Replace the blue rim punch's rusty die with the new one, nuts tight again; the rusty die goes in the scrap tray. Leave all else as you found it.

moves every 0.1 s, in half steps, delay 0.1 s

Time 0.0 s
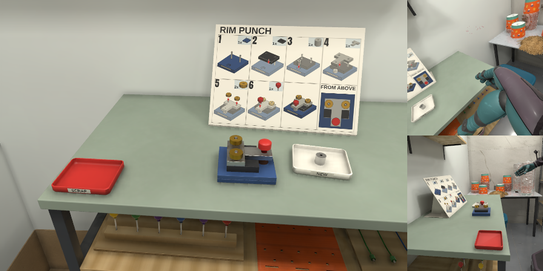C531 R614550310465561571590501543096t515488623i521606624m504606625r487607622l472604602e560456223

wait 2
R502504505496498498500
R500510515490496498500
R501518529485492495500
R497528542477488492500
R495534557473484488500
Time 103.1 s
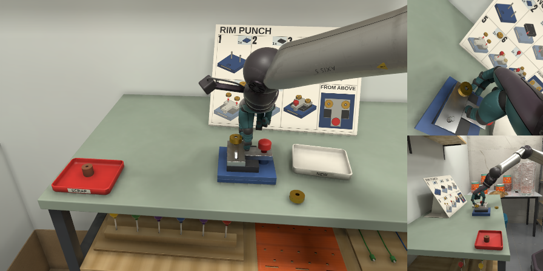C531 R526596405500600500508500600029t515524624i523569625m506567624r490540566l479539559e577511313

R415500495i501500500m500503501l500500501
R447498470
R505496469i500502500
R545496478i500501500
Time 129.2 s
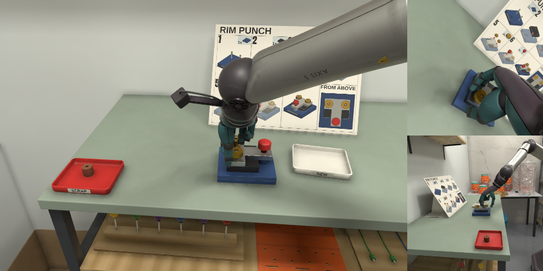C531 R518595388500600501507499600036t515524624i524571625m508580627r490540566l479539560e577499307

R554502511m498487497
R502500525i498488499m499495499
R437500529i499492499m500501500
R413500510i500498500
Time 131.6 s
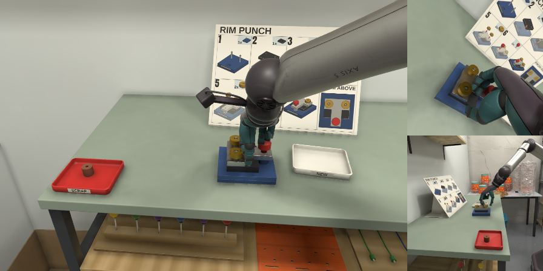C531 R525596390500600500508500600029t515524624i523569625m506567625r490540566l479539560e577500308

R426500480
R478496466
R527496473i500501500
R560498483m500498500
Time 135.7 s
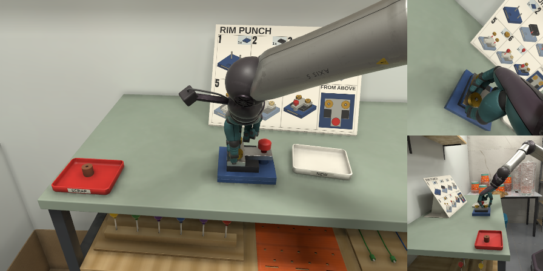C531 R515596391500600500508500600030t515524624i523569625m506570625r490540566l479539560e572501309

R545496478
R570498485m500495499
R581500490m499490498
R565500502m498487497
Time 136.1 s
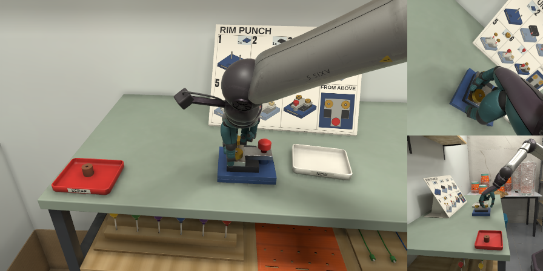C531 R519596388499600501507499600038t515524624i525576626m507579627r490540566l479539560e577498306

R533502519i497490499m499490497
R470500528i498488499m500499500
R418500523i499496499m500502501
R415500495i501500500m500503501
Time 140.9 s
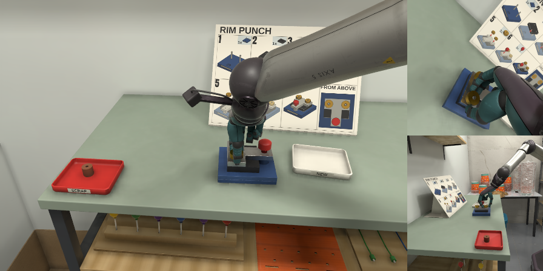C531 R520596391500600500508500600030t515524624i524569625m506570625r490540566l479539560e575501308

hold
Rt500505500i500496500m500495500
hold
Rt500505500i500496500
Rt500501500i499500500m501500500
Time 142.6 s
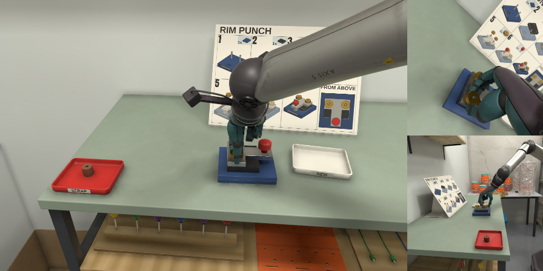C531 R520596391500600500508500600023t515528624i523566625m506565625r490541558l479540552e575501308

R501498498500516500500r499501499l500501499
R501498498500534500500
R501498498500556500500
R501498498500568500500r500501499l500501499
R502498496500568500500
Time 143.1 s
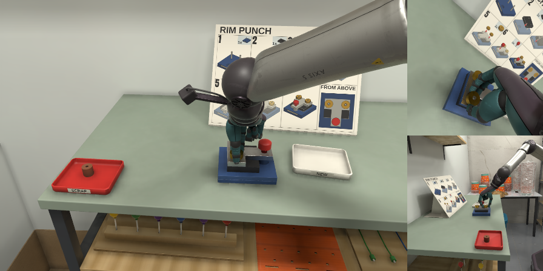C531 R520596391500600500527500596023t512528624i524565625m507566625r490541557l478541551e569502309

R501498498500560500500
R501498498500542500500t507515496r500501499
hold
hold
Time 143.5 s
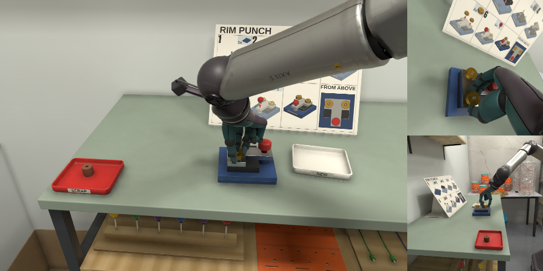C531 R520596391500600500555500584022t511528624i524565625m506566625r490542556l478542551e562504310

Rt509515496i499495499m499493497
hold
hold
Rt504507498i499497499m500496499
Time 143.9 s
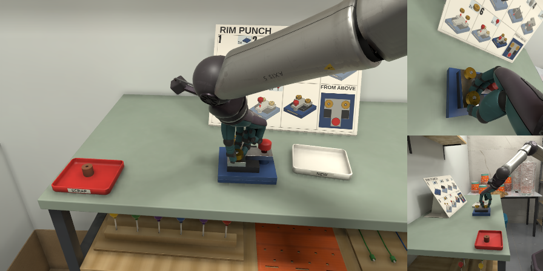C531 R520596391500600500556500583022t513528624i524565625m506565625r490543556l478542551e562505310

Rt499500500i500499500m501500500
Rt499498500i500502500m501502500
Rt499496500i500504500m500505500
Rt501490500i500511500m500511500r500499502l500499501
Rt502486500i500515500m500513500r500498506l501497503
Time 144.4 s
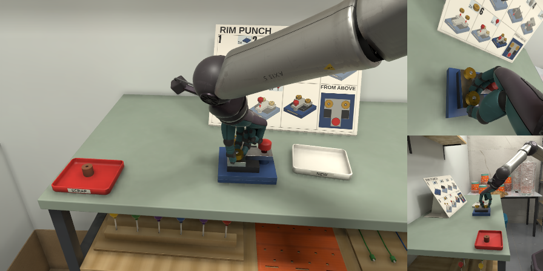C531 R520596391500600500557500582029t512525624i524568625m506569625r490543556l478542551e562505310

Rt502490500m500511500r500498506l500499504
Rt502495500i499508500m500507500r500498504l500499503
Ri500501500m500504500r500500504l501499506
Rt501500500i500498500r500500504
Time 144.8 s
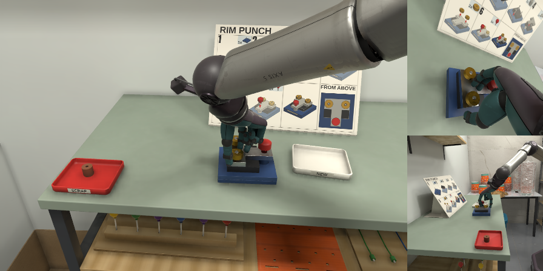C531 R520596391500600500557500582054t514513624i524583625m506581625r490540562l478540555e562505310

R502482496
R502452496501500498500r500500502l500500501
R494416489510504491500m500499500
R480390476526510481500m500498500
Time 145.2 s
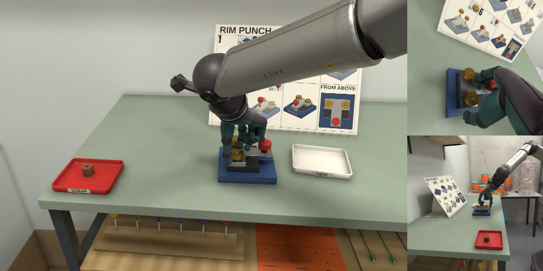C531 R520593391500600500557500582053t515513624i524580625m506583625r490540566l479539559e562502308

R465380461542516468500
R453380449554522456500m500498500
R453392449558522453500
R457410455552520457500
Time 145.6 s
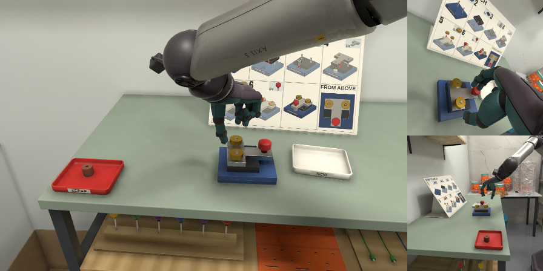C531 R515574386518596521561472574052t515513624i524580625m506581625r490540566l479539559e550493300

R471436467539514467500
R483462479
hold
R500492496503502497500
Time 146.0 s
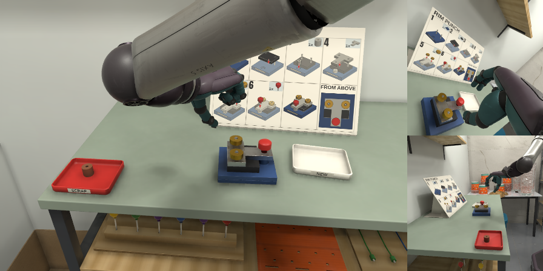C531 R511564382536585537559448561052t515513624i524580625m506580625r490540566l479539559e541493297

hold
R501498498
hold
hold
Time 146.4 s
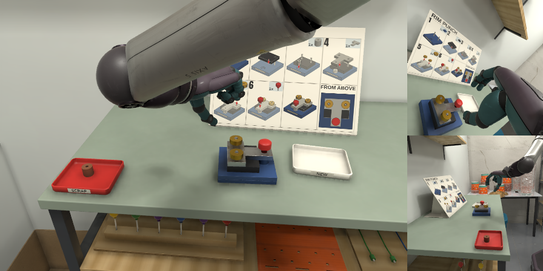C531 R511564382537585538559447561052t515513624i524580625m506580625r490540566l479539559e540494297

hold
hold
hold
hold
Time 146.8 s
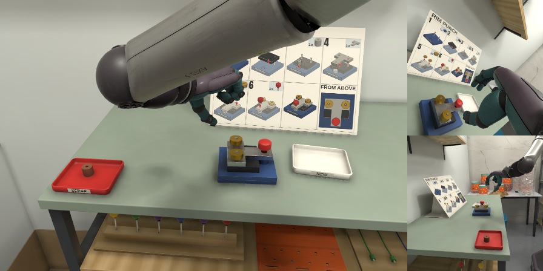C531 R511564382537585538559447561052t515513624i524580625m506580625r490540566l479539559e540494297

done
